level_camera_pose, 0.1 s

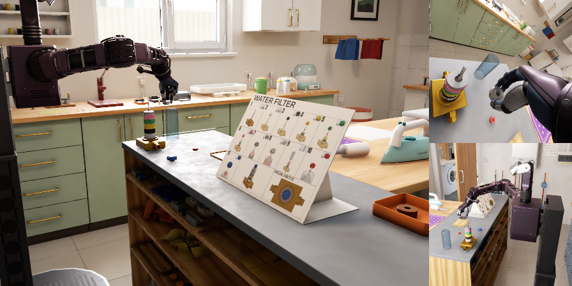R -195 219 1611, 0 100 0, 32 0 95, 23, tips 12 21 104, 20 58 106, 5 57 105, -8 35 47, -18 35 43. Base. Camera 419, 0 24 97, 100 1 0
R451555653500600500532500595023t500500500i500500500m500500500r500500500l500500500 B500500500

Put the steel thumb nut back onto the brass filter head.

R440547656500600499529501596008t502514496i499491498m500495498r499501499l500501500
